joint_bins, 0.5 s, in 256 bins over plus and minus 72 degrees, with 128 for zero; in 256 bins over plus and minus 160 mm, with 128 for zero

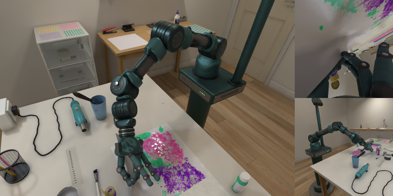R joints -15 64 67 -41 10 -92, 756 417 56, 27 74 -62, -69 60 41, 0, tips 0 -6 144, 35 85 142, 12 1 147, -12 0 147, -35 89 140. Camera 860 700 667, -38 -67 -63, -87 49 2

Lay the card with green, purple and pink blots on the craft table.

132 115 150 114 113 118 0 128 128 128 128 128 128 128 128 128 128 128 128 128 128 128
